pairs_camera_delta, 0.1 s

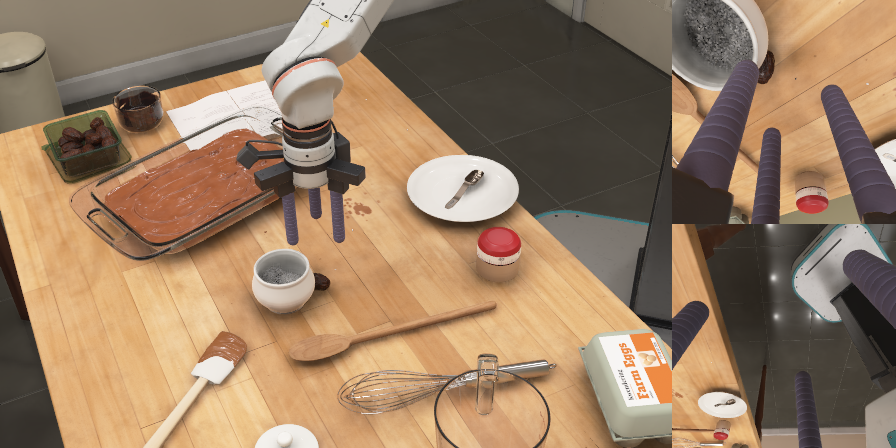R 205 -595 1736, 6 78 63, 35 -61 72, 116. L -28 6 1270, 5 78 63, -1 -63 78, 58. Camera 892, -5 -78 -63

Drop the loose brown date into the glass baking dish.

R: position x=+0 y=+0 z=+0 rotation rx=+0.0 ry=+0.0 rz=+0.1 | L: position x=+9 y=+10 z=-10 rotation rx=+0.1 ry=+0.8 rz=+0.6
